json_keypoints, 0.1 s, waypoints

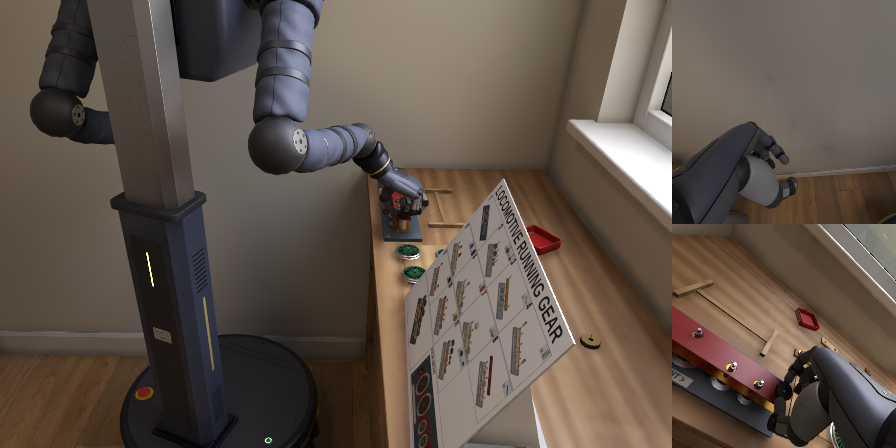R 202 -421 811, 2 -1 -100, 38 -92 2, 13, tips 19 28 106, 17 67 108, 7 45 69, -10 42 62, -21 41 56. L 204 317 749, 0 0 -100, -70 -72 0, 10, tips 15 -29 124, 15 -64 126, 6 -44 74, -10 -40 66, -22 -39 59. Base. Camera -894 -719 1418, 80 34 -49, 40 -92 1
{"right": {"points": [198.6, -419.5, 930.9, 195.3, -405.7, 810.6, 207.9, -436.2, 811.3], "thumb": [19.5, 27.8, 106.2], "index": [17.2, 66.5, 108.2], "middle": [6.6, 45.2, 69.4], "ring": [-9.9, 41.7, 62.2], "little": [-21.3, 40.7, 56.0]}, "left": {"points": [203.8, 317.1, 869.2, 193.2, 306.0, 749.2, 214.1, 327.5, 749.1], "thumb": [14.8, -29.0, 124.1], "index": [15.0, -64.2, 125.6], "middle": [6.0, -43.7, 74.5], "ring": [-10.0, -40.3, 66.0], "little": [-21.6, -38.8, 59.5]}, "base": [0.0, 0.0, 0.000]}

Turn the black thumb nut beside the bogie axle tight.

{"right": {"points": [198.5, -419.4, 931.0, 195.4, -406.5, 810.7, 207.3, -435.3, 811.3], "thumb": [4.5, 29.3, 106.3], "index": [30.1, 64.0, 108.3], "middle": [6.6, 45.2, 69.5], "ring": [-10.0, 41.6, 60.4], "little": [-21.7, 40.8, 55.1]}, "left": {"points": [204.0, 317.7, 869.0, 193.2, 306.5, 749.1, 214.3, 327.9, 748.9], "thumb": [14.8, -28.5, 124.2], "index": [15.2, -63.9, 124.7], "middle": [5.9, -43.5, 72.7], "ring": [-10.0, -40.3, 66.1], "little": [-21.3, -39.1, 59.0]}}
